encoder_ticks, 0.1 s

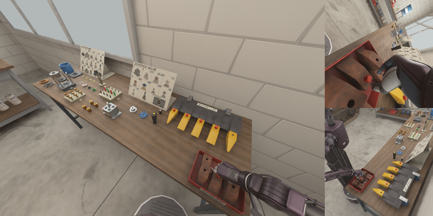R joints 23 83 -67 133 38 -25 -12, 324 -209 83, 32 -11 -94, 30 95 0, 15, tips 12 20 104, 13 59 105, 5 37 63, -9 34 56, -18 33 50. Torso joints 787. Base. Camera 128 17 650, 68 17 -71, 25 -97 0
2315,2987,1284,3560,2484,1761,1916,15,12,20,104,13,59,105,5,37,63,-9,34,56,-18,33,50,787,0,0,2048

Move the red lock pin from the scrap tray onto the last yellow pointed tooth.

2307,2978,1277,3545,2478,1774,1906,16,12,19,105,12,59,105,5,37,63,-9,33,55,-17,33,50,787,0,0,2048
